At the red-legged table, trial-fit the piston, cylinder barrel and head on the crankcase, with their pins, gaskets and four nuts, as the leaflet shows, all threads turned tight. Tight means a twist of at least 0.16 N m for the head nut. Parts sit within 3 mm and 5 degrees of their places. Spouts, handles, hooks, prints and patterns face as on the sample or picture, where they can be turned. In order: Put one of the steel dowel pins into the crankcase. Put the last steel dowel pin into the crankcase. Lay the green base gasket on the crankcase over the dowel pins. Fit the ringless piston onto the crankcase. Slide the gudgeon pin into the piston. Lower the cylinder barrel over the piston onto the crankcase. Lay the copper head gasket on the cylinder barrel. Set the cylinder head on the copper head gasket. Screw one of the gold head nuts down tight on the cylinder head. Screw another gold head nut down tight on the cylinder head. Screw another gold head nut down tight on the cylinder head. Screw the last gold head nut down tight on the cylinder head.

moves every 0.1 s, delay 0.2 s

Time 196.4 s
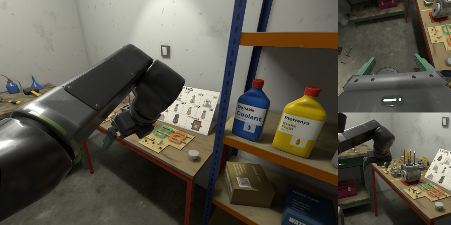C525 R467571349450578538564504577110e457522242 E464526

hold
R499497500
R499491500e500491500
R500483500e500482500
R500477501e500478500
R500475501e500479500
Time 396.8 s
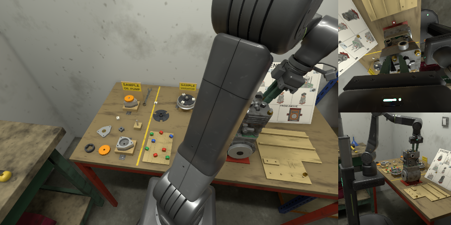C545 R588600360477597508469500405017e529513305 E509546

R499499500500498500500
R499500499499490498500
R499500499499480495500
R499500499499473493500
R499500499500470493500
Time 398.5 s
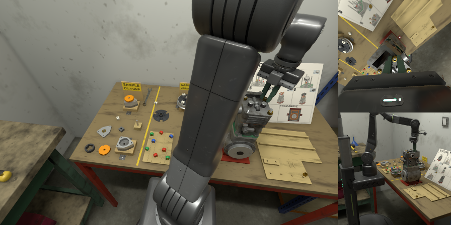C545 R588600360500600500567500426013e522511302 E509546

R500501499
R500502499500504500500
R500502499500524500500
R500502499500545500500
R500502499500555500500
R500502499500557500500
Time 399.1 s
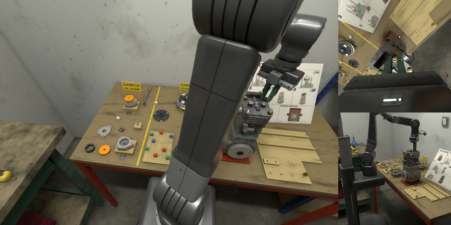C545 R588600360500600500556500417012e522511302 E509546

R500502499500557500500
R500502499500557500500
R500502499500557500500
R500501499500557500500
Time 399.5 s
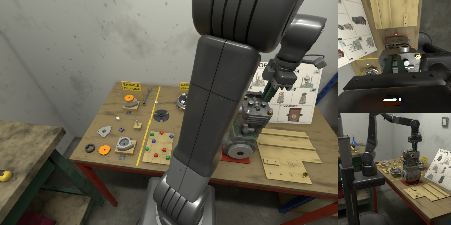C545 R588600360500600500487500401012e522511302 E509546

R500501499500557500500
R500501499500557500500
R500501499500557500500
R500501499500558500500
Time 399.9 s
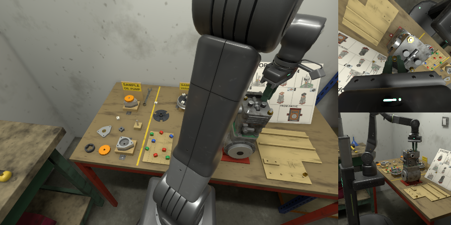C545 R588600360500600500412500453012e522511302 E509546

R500501499500558500500
R500501499500557500500
R500501499500557500500
R500501499500557500500
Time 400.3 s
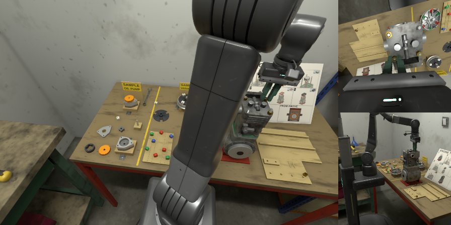C545 R588600360500600500407500536012e522511302 E509546

R500501499500557500500
R500501499500557500500
R500501499500557500500
R500501499500557500500
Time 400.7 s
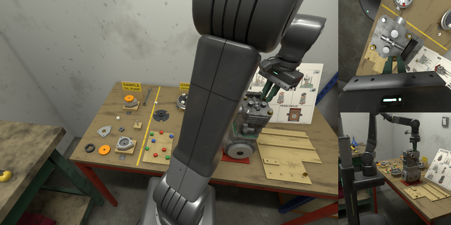C545 R588600360500600500465500594012e523511302 E509546

R500501499500558500500
R500501499500558500500
R500501499500557500500
R500501499500557500500
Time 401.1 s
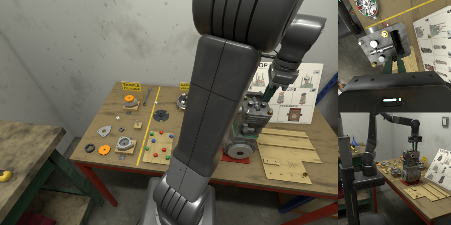C545 R588600360500600500547500588012e523511302 E509546

R500501499500557500500
R500501499500557500500
R500501499500557500500
R500501499500554500510
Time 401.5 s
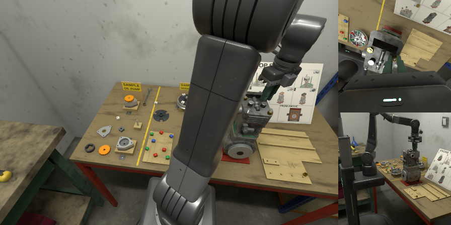C545 R588600360500600500594500533012e523511302 E509546

R500501499500534500505
hold
R499500500500502500500
R499499500
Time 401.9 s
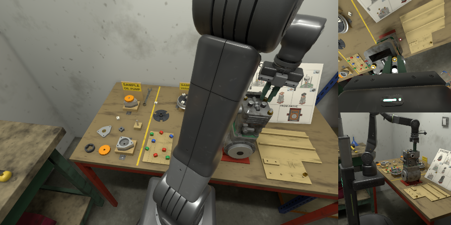C545 R588600360500600500589500454022e523511302 E509546

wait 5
R499500500
hold
hold
hold
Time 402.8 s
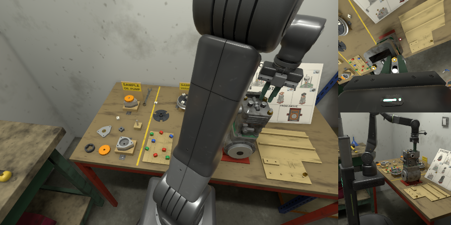C545 R588600360500600500588500453017e522511302 E509546

R499500499500477500500
R499500499500453500500
R499500500500444500500
R499499500500444500500
R499499500500444500500
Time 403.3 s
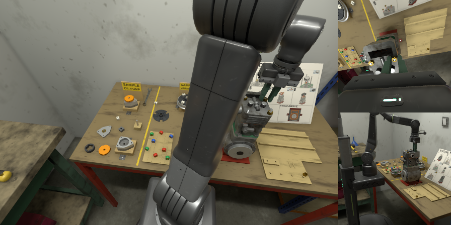C545 R588601360500600500599500485017e522511302 E509546

R499499499500444500500
R499500499500443500500
R499500499500443500500
R499500500500444500500
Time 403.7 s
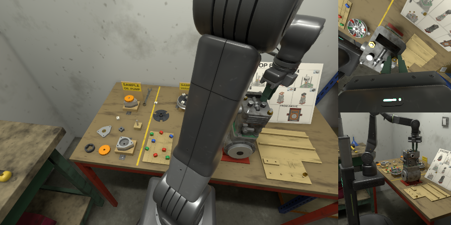C545 R588600360500600500583500555017e523511303 E509546

R499499500500444500500
R500499500500443500500
R500499499500443500500
R499500499500444500500
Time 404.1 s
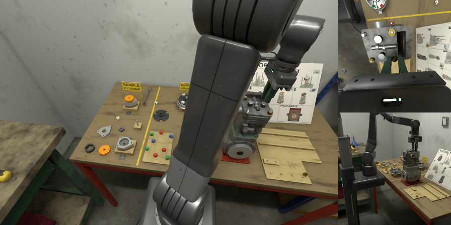C545 R588601360500600500503500600017e522511302 E509546

R499500500500444500500
R499500500500443500500
R499499500500443500500
R499499499500444500500
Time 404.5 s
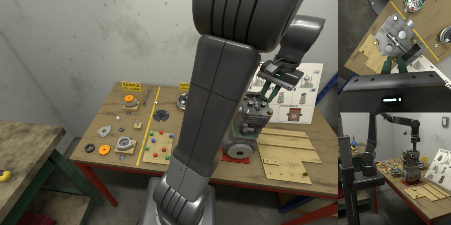C545 R588601360500600500434500575017e522511302 E509546

R499499499500444500500
R499500499500444500500
R499500500500443500500
R499500500500443500500
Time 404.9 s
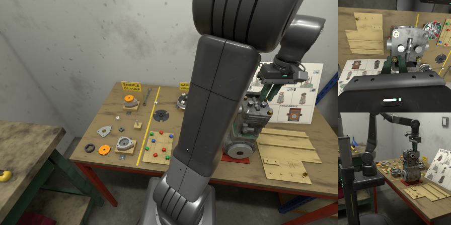C545 R588600360500600500401500490017e522511302 E509546

R499499500500444500500
R500499499500444500500
R500499499500443500500
R499500499500443500500
